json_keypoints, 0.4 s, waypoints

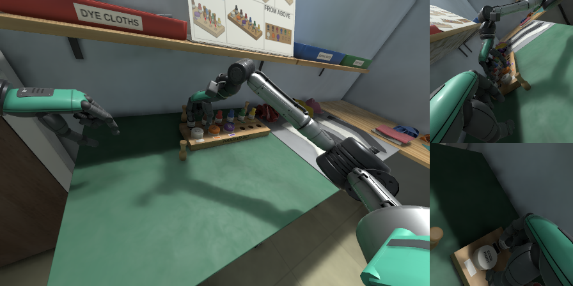R 646 -229 835, 3 -4 -100, 85 53 1, 37, tips 15 11 124, 15 83 126, 7 44 74, -10 40 66, -22 39 59. L 580 35 867, 5 -43 -90, -11 89 -43, 21, tips 15 -22 124, 15 -71 125, 6 -44 75, -10 -40 66, -22 -39 59. Base. Head -28 20. Camera 247 -44 1105, 64 -44 -63, -44 -88 17
{"right": {"points": [641.8, -224.0, 954.9, 621.6, -244.3, 834.9, 670.1, -214.3, 835.2], "thumb": [15.0, 11.2, 124.3], "index": [14.8, 82.6, 125.6], "middle": [6.6, 43.9, 73.9], "ring": [-9.8, 40.3, 66.1], "little": [-21.5, 39.4, 59.1]}, "left": {"points": [574.2, 86.1, 975.1, 578.1, 52.7, 858.1, 582.7, 16.4, 875.7], "thumb": [15.1, -22.0, 124.4], "index": [15.5, -71.3, 125.5], "middle": [6.5, -44.0, 74.7], "ring": [-10.0, -40.0, 65.8], "little": [-21.7, -38.8, 59.4]}, "base": [0.0, 0.0, 0.000], "head": [-0.490, 0.350]}

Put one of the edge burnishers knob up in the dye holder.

{"right": {"points": [629.3, -210.0, 970.3, 612.4, -228.2, 850.4, 654.2, -202.4, 850.7], "thumb": [15.0, 18.9, 124.3], "index": [14.8, 74.8, 125.6], "middle": [6.6, 43.9, 72.9], "ring": [-9.8, 40.3, 65.2], "little": [-20.9, 39.5, 58.7]}, "left": {"points": [574.4, 86.2, 975.0, 578.1, 52.8, 858.0, 582.7, 16.3, 875.7], "thumb": [15.2, -22.7, 124.4], "index": [15.4, -71.1, 125.4], "middle": [6.4, -43.9, 74.7], "ring": [-10.0, -39.9, 65.9], "little": [-21.5, -39.3, 59.3]}, "head": [-0.476, 0.353]}
